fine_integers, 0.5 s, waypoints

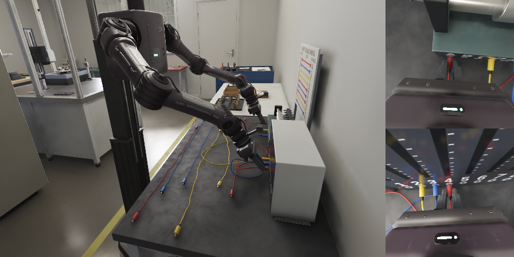R 604 -156 49, 60 0 -80, 0 -100 0, 13. L 607 341 50, 49 0 -87, 0 -100 0, 13. Base. Camera 575 -965 551, -28 88 -39, 96 28 -5
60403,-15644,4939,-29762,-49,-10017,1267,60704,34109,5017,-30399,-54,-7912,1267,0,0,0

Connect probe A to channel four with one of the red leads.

61937,-15618,4992,-29715,-70,-10208,20,62155,34135,5049,-30333,-69,-8133,0,0,0,0
